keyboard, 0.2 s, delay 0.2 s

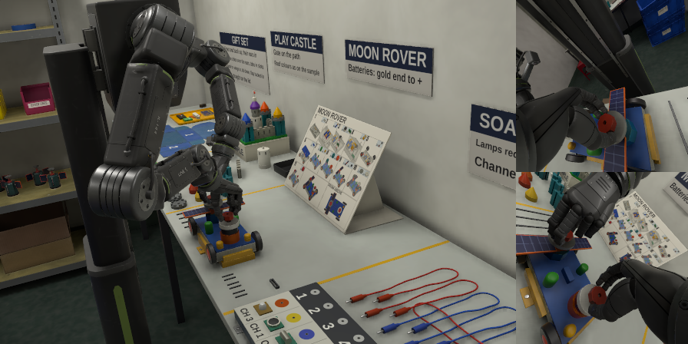R -129 529 1137, 0 100 0, 66 0 75, 32, tips 12 18 105, 20 62 106, 5 61 105, -8 35 48, -18 35 43. L -178 530 1262, 0 100 0, 58 0 82, 32, tips 13 -17 104, 20 -62 105, 5 -62 105, -8 -36 47, -18 -35 43. Base. Camera 1451, -3 35 94, 100 9 0

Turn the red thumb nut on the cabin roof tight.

R> q21 z4 ring 0 2 2 L> d1 s2 q20 z2 ring 0 0 3 little 0 1 2
